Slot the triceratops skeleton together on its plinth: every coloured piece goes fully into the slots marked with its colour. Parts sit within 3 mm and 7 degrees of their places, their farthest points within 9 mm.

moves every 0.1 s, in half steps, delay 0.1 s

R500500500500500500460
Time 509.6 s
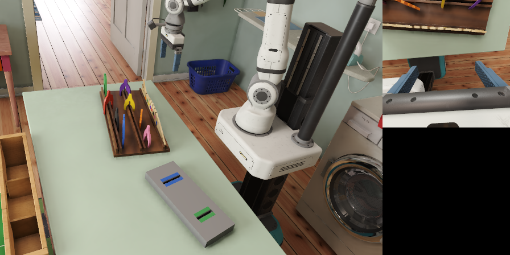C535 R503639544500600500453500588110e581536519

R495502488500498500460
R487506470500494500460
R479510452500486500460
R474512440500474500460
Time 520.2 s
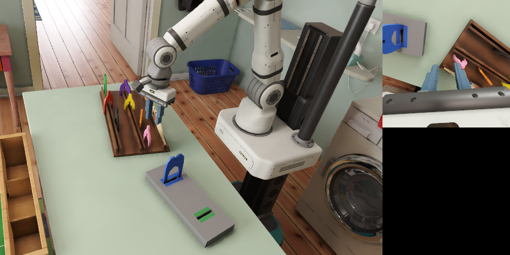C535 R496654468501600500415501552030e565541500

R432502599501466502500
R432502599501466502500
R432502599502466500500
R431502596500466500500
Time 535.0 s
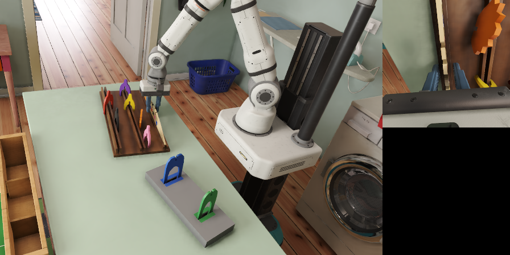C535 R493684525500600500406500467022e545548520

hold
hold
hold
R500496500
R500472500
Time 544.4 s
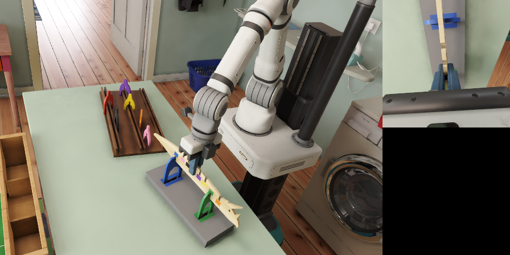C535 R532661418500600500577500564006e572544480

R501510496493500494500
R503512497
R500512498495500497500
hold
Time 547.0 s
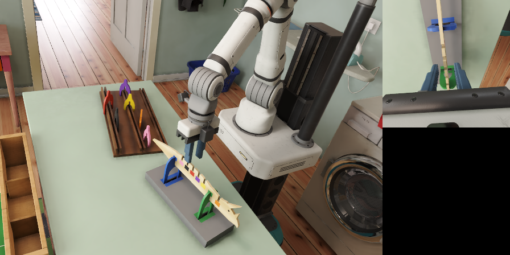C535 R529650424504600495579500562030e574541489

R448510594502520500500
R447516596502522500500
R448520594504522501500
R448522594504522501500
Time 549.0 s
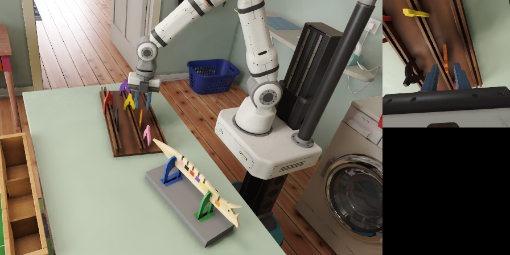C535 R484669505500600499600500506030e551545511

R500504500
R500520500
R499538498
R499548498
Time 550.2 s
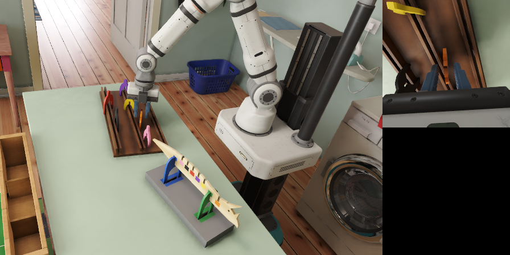C535 R484679505500600499600500506025e544549510

hold
hold
hold
hold
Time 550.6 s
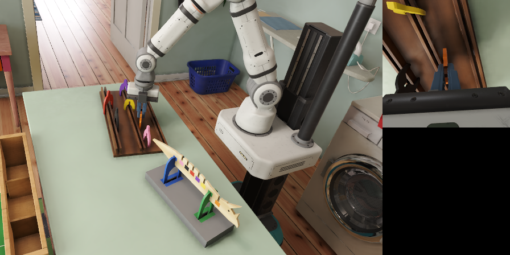C535 R484679505500600499600500506006e544549510

R500494500
R500470500
R502442499
R509416488500494500500
R517406473500484500500
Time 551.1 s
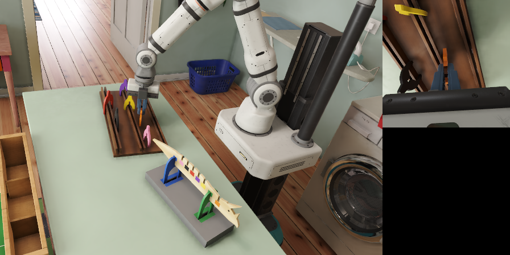C535 R484673505500600499600500506006e548546511

R527416457500474498500
R534436447500466498500
R536454439500462500500
R538464437500460500500
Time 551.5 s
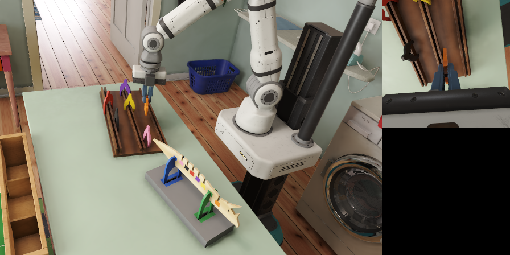C535 R489656497500600500597500523006e562541509

R538472437500460500500
R538476437499460498500
R538478437499460498500
R541480436500462500500
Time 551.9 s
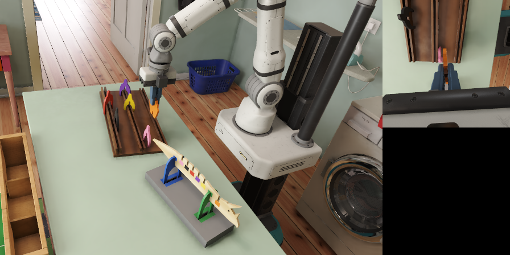C535 R497650483500600500587500550006e570538507

R541482434500462500500
R539484434498462500500
R539484435498460500500
R541484436500460500500
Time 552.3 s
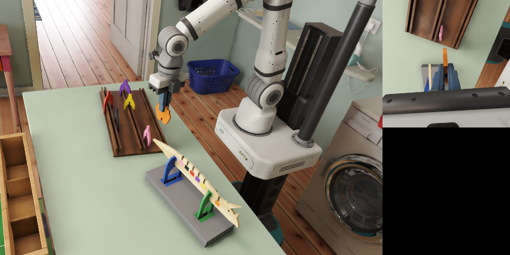C535 R505646470500600500569500572006e575537505

R541484434500462500500
R539486434499462498500
R539484435499460498500
R539484434500460500500
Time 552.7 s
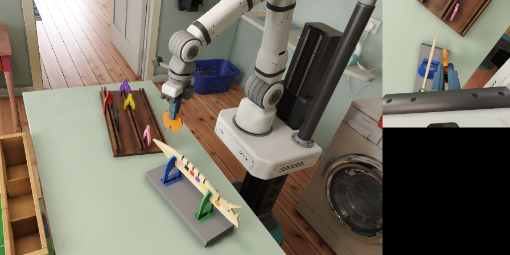C535 R514643456500600500546499589006e578537503

R541484434500462500500
R541486434498462500500
R539486435498462500500
R539484435500460500500
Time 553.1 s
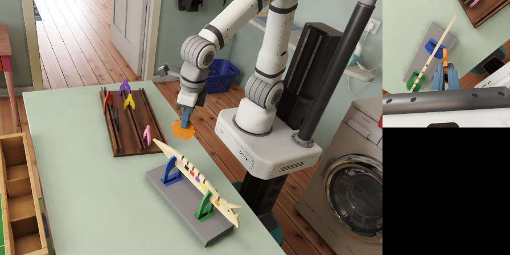C535 R522639442500600500519500598006e580537500

R539484434500460498500
R539484434499462498500
R541486436498462500500
R541486436500460500500
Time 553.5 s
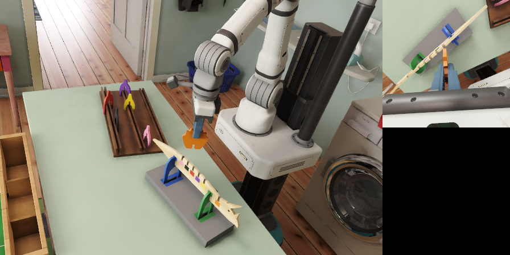C535 R530636428501600501490499600006e580538496

R541486434500460500500
R539488434500462500500
R539494434498462500500
R542500432498462500500
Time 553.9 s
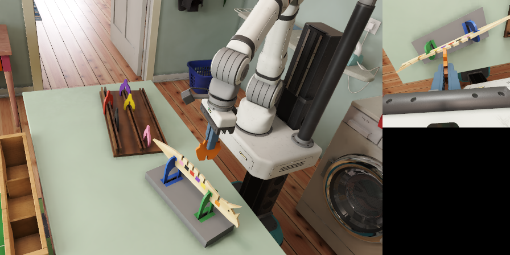C535 R538633414500600501463499593006e580539489

R542514430500464500500
R542528432500468500500
R529538451498480500500
R514538477498492500500
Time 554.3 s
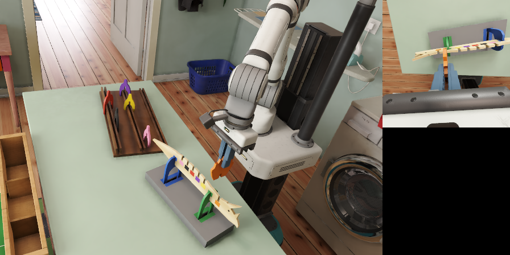C535 R547636400500600501440499580006e580542480

R504524493498498500500
hold
hold
hold
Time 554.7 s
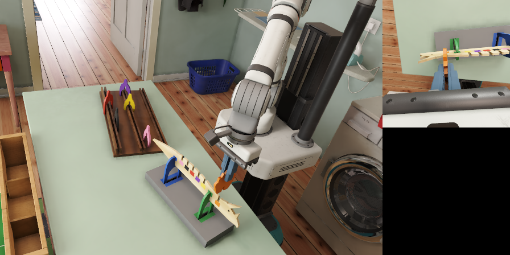C535 R549642397500600500437500577006e579544476

R501518502
R501536502
R502542500
R500536500
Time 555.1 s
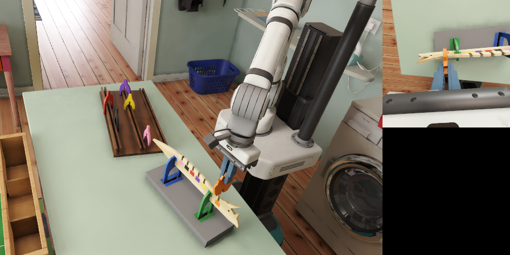C535 R549645397500600500437500577006e579545475

R500530500
R500524502502498500500
R500530502504496501500
R500528502507492504500
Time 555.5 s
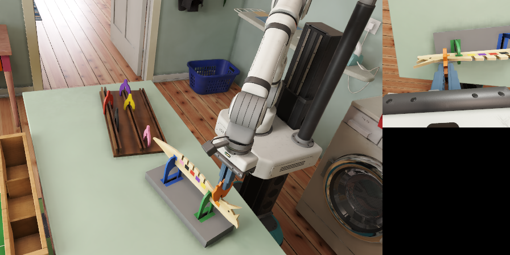C535 R549650397500600499436500577006e578546473

R500522502507492504500
R497522503507494504500
R497520505505506503500
R497520505503518503500
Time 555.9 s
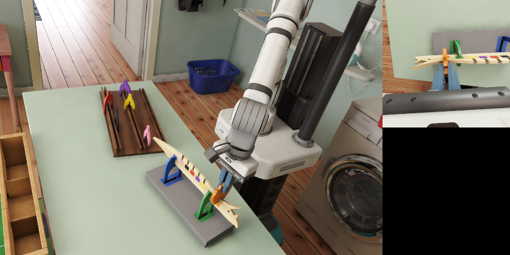C535 R549652396498600502433497574006e578547471

R497518505504518501500
R497520505
R497522503504498501500
R497524503502490500500
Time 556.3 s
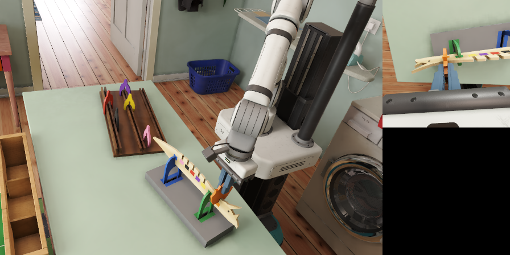C535 R549653397498600503440496580006e578547470

R497532505
R495536505500496498500
R495536505
hold
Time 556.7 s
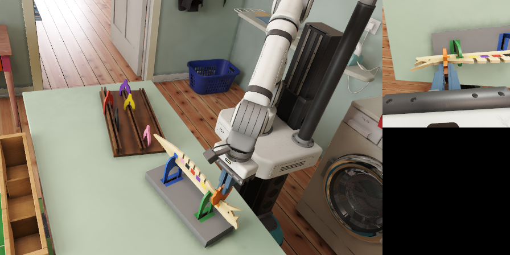C535 R550653397498600502437497577006e578547470

R495536505502500500500
hold
R494532507
R495522505504496501500
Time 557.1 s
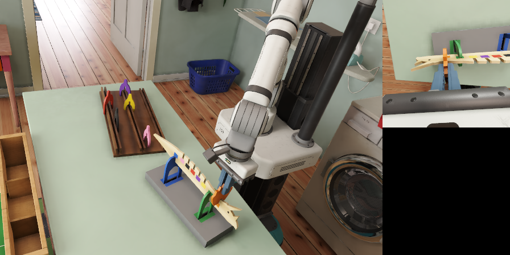C535 R550653397498600502436497577006e578547470

R495506505505490503500
R495496505505488503500
R495496503501492502500
R498498501500508502500
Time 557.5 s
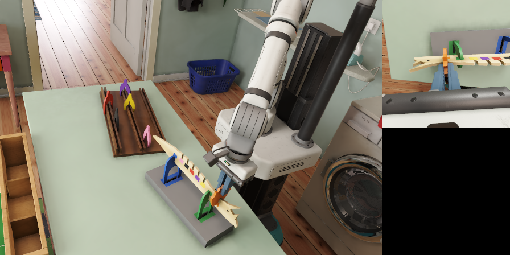C535 R549654397497600504432495574006e578547470

R500498502500522502500
R500500500501524502500
R502502500501514502500
R500504500503494503500
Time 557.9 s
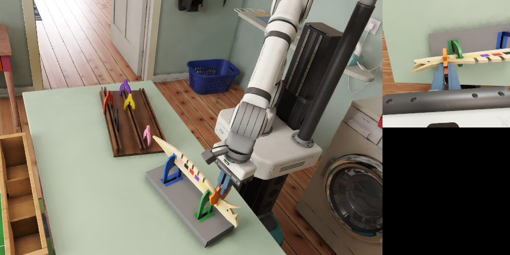C535 R549654397497600504441495580006e578547470

R500506500505480503500
R500508500506480501500
R500510502504488501500
R498510501502504500500
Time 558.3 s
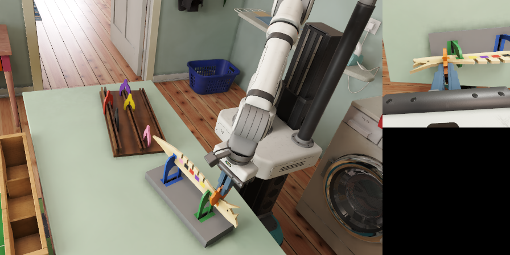C535 R549654397495600506435492575006e578548469

R498510501500518502500
R498512501500518502500
hold
R497518503497496497500
